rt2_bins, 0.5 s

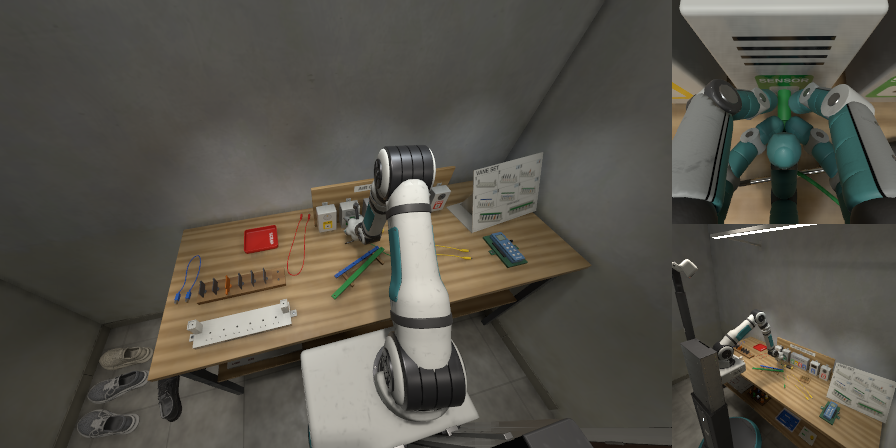R 685 -77 58, 75 0 -67, -54 -58 -60, 20, tips 0 -23 147, 19 -6 147, 4 9 144, 12 -17 94, -9 -1 144. Base. Head -14 49. Camera 16 168 878, 64 -16 -75, -24 -97 0

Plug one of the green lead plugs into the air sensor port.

0 130 128 129 128 128 128 247 128 128 128 128 128 128 127 129 129 128 128 128 126 128 130 128 128 128 128 128
